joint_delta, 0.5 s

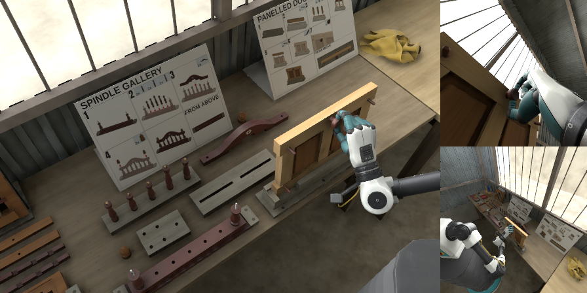R joints -39 36 107 -97 -86 120, 257 -468 268, 51 -86 -10, 8 -8 99, 11, tips 16 28 106, 18 63 107, 7 45 63, -10 43 56, -22 42 51. Torso joints 426. Base. Camera 432 213 1051, 11 -57 -82, -98 -18 0

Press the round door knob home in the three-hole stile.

R512507486510504504489t500510496i504482490r500499500l500500500 B500500500
